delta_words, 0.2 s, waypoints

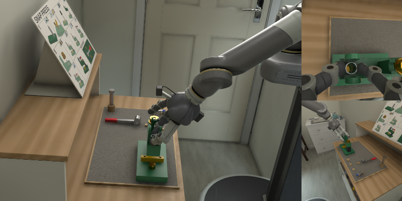R 64 626 979, -52 84 13, 9 -10 99, 19, tips 0 -23 176, 30 104 171, 0 19 178, -30 104 172. Camera 1546, 3 46 89, 100 -7 0

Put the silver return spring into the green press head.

R up 1 tipaway 0 open 1t500499500i500500500m500501500r500499501
